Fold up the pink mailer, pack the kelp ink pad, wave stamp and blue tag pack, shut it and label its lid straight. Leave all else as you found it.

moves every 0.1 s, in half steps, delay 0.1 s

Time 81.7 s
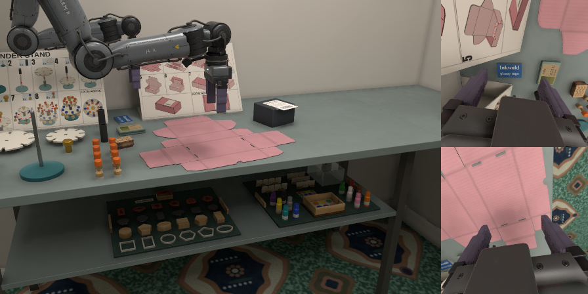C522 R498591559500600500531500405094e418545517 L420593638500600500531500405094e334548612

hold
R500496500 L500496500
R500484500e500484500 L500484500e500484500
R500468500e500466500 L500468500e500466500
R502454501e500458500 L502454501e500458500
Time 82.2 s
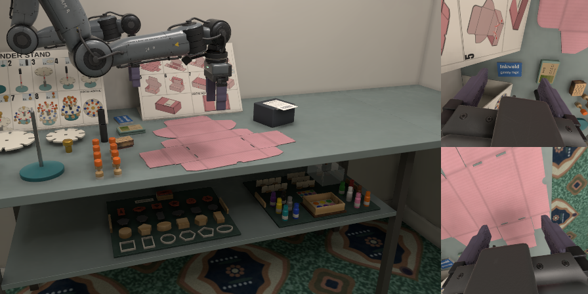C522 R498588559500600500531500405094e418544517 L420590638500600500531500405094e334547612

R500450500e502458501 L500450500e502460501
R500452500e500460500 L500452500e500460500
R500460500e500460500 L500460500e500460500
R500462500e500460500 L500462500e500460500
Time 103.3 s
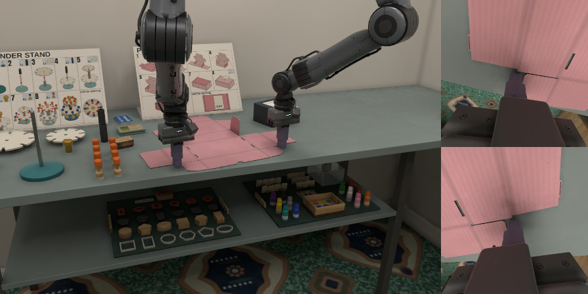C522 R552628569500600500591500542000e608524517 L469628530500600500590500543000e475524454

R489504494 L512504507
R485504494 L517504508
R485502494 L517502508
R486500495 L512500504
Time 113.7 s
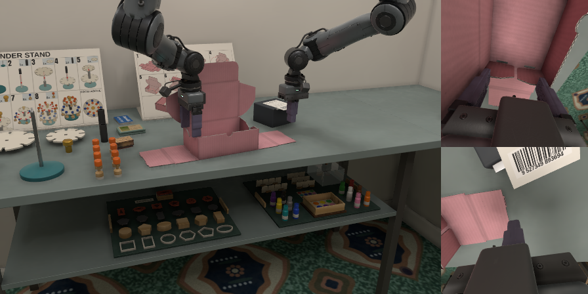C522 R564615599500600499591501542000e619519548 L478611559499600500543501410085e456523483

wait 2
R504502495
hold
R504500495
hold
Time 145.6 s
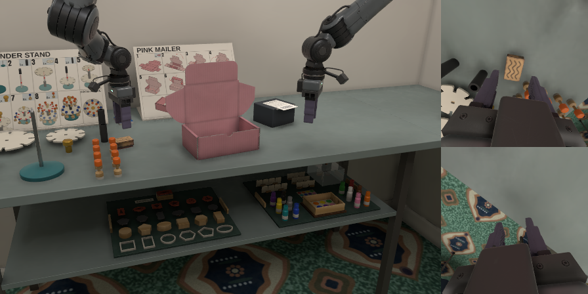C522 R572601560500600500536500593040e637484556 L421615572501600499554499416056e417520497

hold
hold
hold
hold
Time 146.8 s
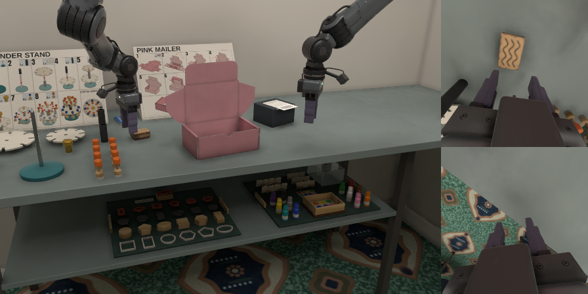C522 R572601560500600500536500593040e637484556 L425618585501600501552500414056e418522507

L498502493
hold
hold
hold
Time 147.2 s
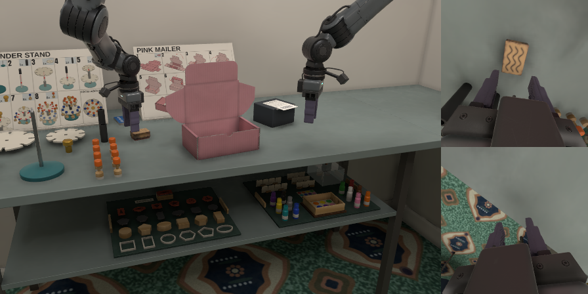C522 R572601560500600500536500593040e637484556 L425618586500600500552500414056e419522510

L524512521
L546524542
L538538536
L510546510
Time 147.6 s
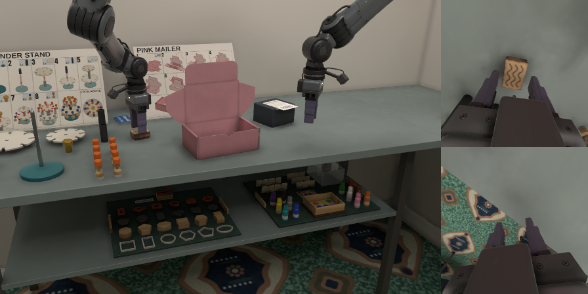C522 R572601560500600500536500593040e637484556 L432622592500600500552500414056e422522515

L495532496
hold
hold
L500500500500500500479
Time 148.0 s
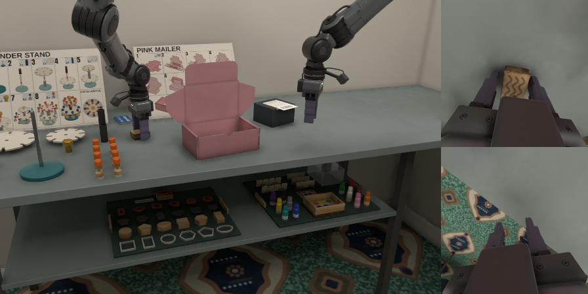C522 R572601560500600500536500593040e637484556 L432627592500600500552500414056e423522520

hold
hold
hold
hold
hold
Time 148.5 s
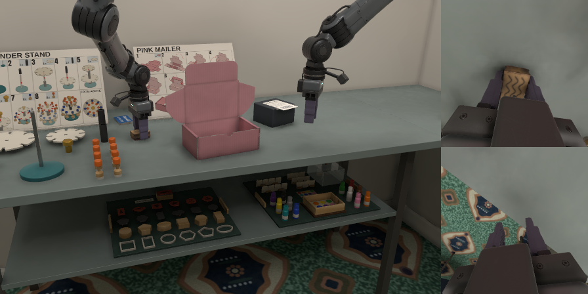C522 R572601560500600500536500593040e637484556 L432627592500600500552500414039e423522520

L500496500
L500478500500500500495
L500456500
L501426498
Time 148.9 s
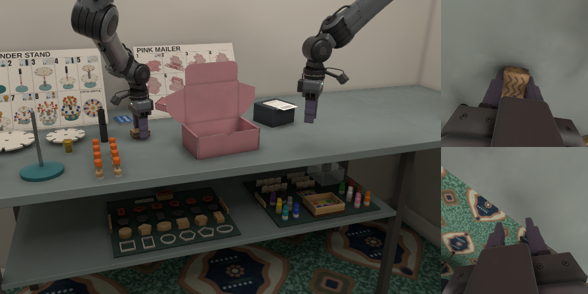C522 R572601560500600500536500593040e637484556 L432625592500600500552500414039e423522519

L500410500
L497440500
hold
hold
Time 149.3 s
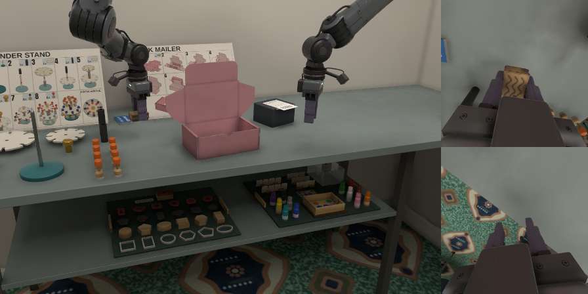C522 R572601560500600500536500593040e637484556 L432610592500600501552501414039e423523513

hold
L509470472500504500500e519508464
L517446438500510500500
L525464406500514500500
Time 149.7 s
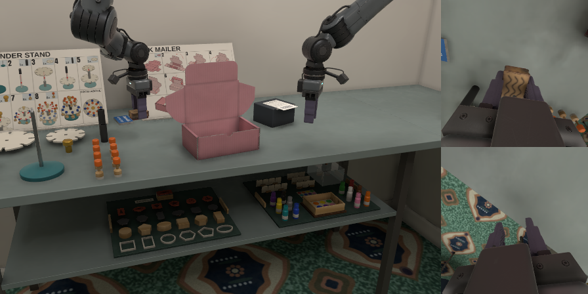C522 R572601560500600500536500593040e637485556 L433605588500600501550500413039e427524505

L529490394499514502500
L539500389497510500500
L549502392498506499500
L560502400
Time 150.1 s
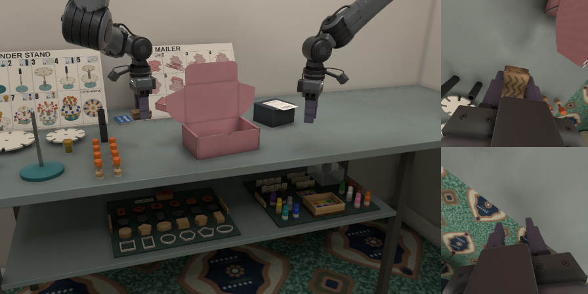C522 R572601560500600500536500593040e637484556 L439602568499600500542500409039e426522489

L572500414
L591500456
L607500498
L614498528
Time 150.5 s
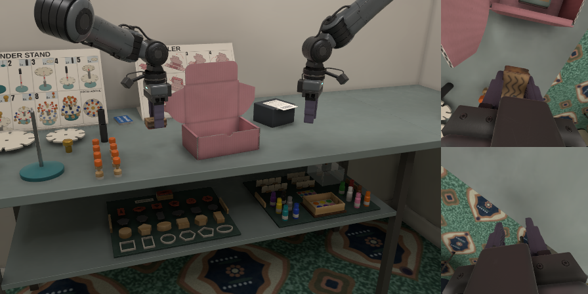C522 R572601559500600500536500593040e637484556 L456602550500600500541500409039e420517478

L613498540
L609498542
L609498542
L610498543
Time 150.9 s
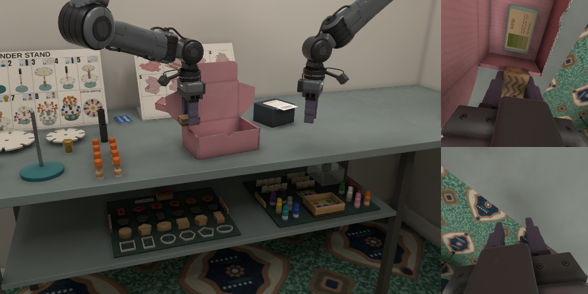C522 R572601560500600500536500593040e637485556 L484602559500600500541500409039e431524495

L609500545
L606510542
L598528536
L568564526
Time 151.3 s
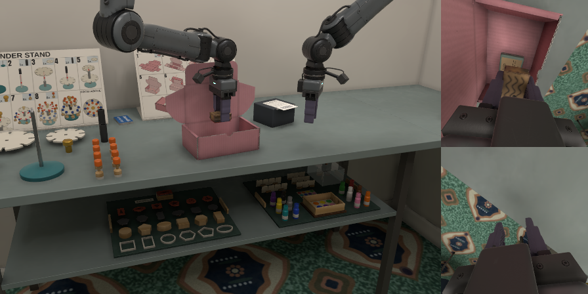C522 R572601560500600500536500593040e637485556 L508604568500600500541500409039e446527512

L535592514
L512596504
L503580500501500498511
L498546499
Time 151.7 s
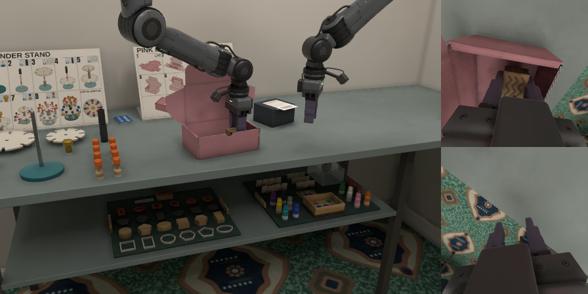C522 R572601560500600500536500593040e637485556 L515623571499600500541500409039e454525523

hold
L497502500
hold
hold
